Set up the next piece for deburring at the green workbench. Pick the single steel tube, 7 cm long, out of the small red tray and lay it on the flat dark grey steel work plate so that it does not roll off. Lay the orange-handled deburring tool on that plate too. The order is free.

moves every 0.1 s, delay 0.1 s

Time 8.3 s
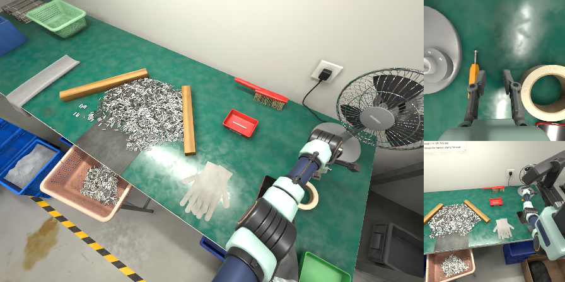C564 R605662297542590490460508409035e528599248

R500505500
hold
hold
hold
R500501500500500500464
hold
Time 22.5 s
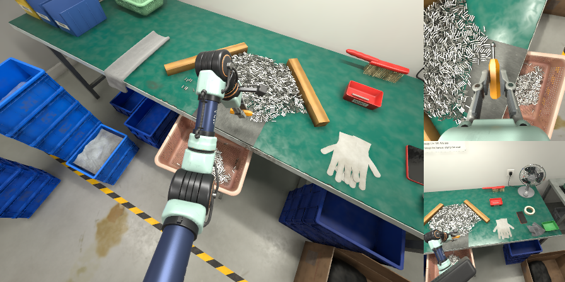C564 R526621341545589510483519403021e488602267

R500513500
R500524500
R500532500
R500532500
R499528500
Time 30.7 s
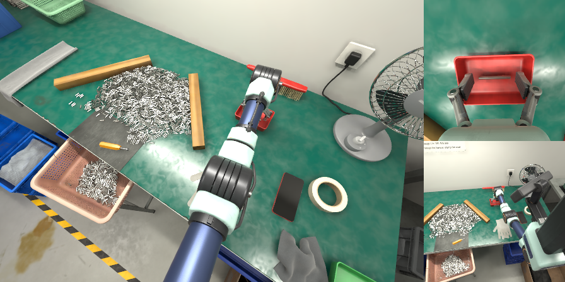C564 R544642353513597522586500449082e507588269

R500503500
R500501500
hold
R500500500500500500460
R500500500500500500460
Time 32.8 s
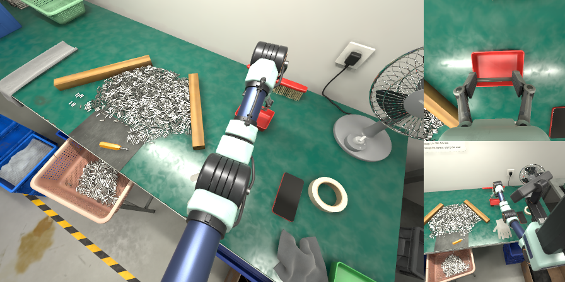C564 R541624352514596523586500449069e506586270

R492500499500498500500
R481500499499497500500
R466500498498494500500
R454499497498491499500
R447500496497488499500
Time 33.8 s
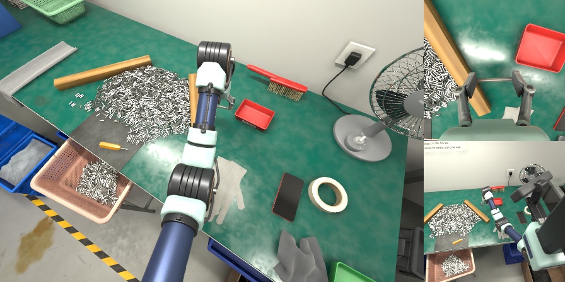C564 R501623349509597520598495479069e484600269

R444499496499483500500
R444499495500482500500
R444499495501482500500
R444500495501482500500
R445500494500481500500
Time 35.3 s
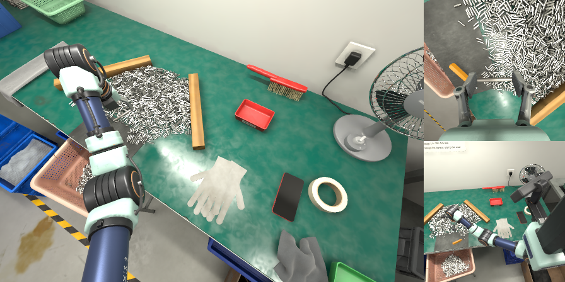C564 R411622336492599511570498571069e442593266

R447507490499487502500
R451517490500488502500
R458527492501489502500
R472536495501493501500
R486540497501497501500
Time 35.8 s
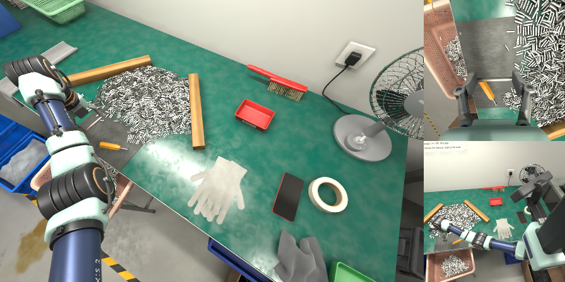C564 R385631331489599507552500586069e431587263

R496533500
R500522500
R500511501
R500505501
hold
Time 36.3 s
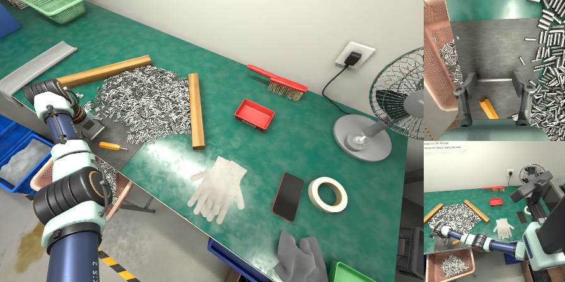C564 R383644330488599507551500586069e431589262

hold
hold
R501501500499500500512
hold
hold
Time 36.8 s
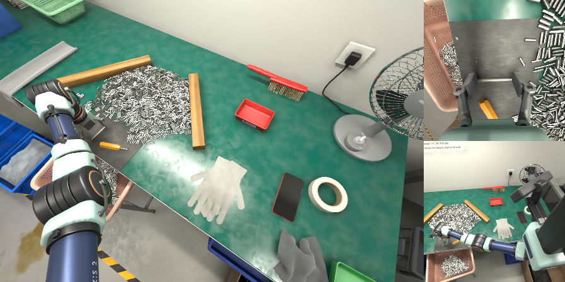C564 R383644331488599506551500586076e431588262

hold
hold
hold
R500496500
R500490500
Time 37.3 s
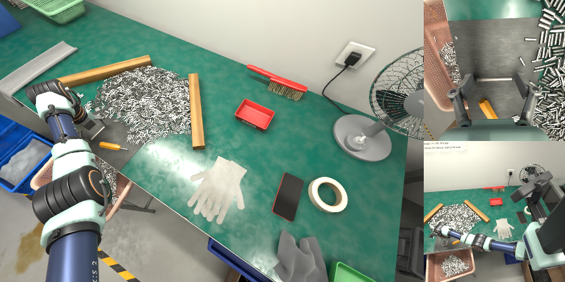C564 R383644330488599506551500586081e431588262

R499480500
R500469500
R500460500
R500457500
R500463500
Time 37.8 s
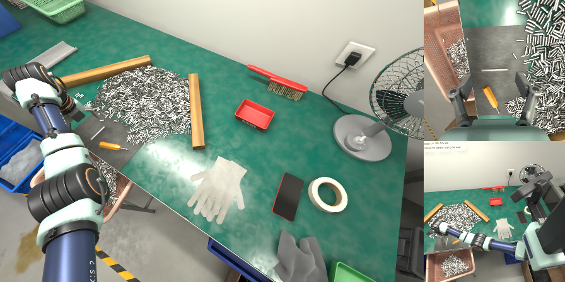C564 R383626331488599507551500586081e430585263

R500475500
R500487500
R500495500
hold
hold
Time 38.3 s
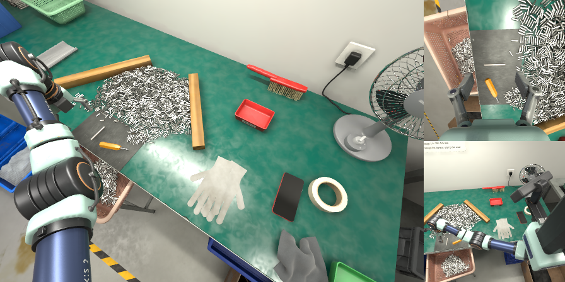C564 R383619331488599506551500586081e429581264

hold
hold
hold
hold
hold
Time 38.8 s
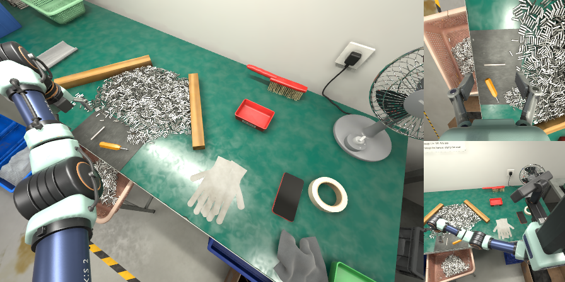C564 R383619331488599506551500586081e429581264

hold
hold
hold
hold
hold
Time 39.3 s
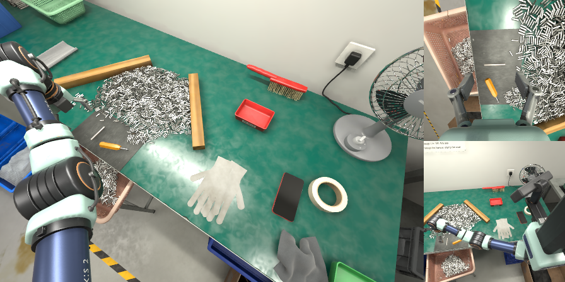C564 R383619331488599506551500586081e429581264

done
